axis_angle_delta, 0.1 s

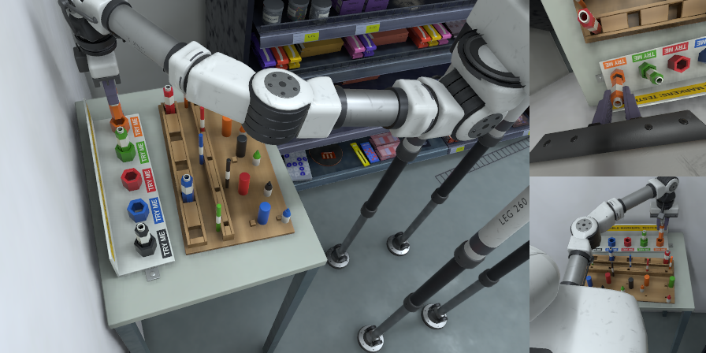R 839 -280 120, -1 1 -100, -5 100 1, 19. Base. Camera 787 392 776, -25 -52 -82, -95 28 11

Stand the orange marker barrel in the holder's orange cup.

position: 0.0 0.0 -0.3; gripper: 0.9
